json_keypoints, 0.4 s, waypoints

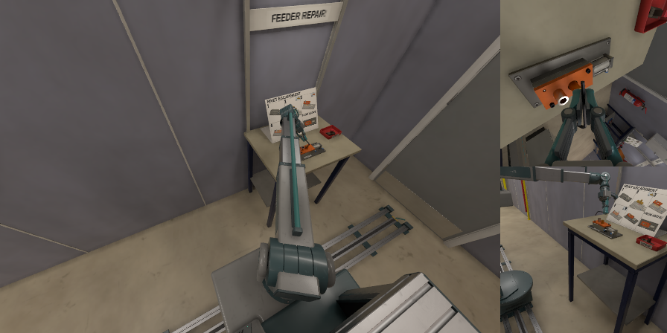R 623 -530 966, -30 -52 -80, -4 -83 55, 3. Base. Camera 24 137 1679, 58 -27 -77, -43 -90 0
{"arm": {"points": [659.0, -468.0, 1062.1, 623.1, -520.1, 959.4, 622.2, -539.7, 972.3]}, "base": [0.0, 0.0, 0.000]}

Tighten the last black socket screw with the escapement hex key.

{"arm": {"points": [604.8, -483.1, 1074.1, 625.6, -519.0, 961.1, 634.0, -535.1, 969.5]}, "base": [0.0, -0.1, 0.000]}
